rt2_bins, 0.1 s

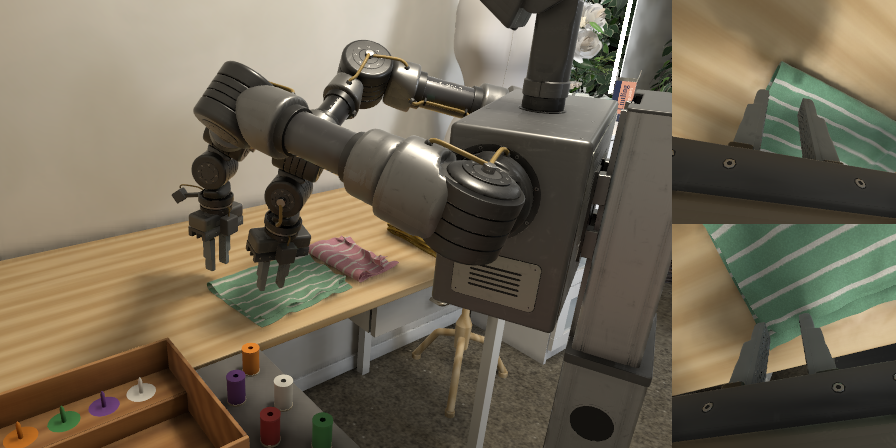R 486 91 853, 24 -5 -97, -50 -86 -8, 30. L 632 80 854, 5 -2 -100, -6 -100 2, 30. Base. Camera -92 891 1392, 44 -81 -39, -87 -49 4

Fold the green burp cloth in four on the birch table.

0 128 128 128 128 128 128 186 128 128 128 128 128 128 186 128 128 128
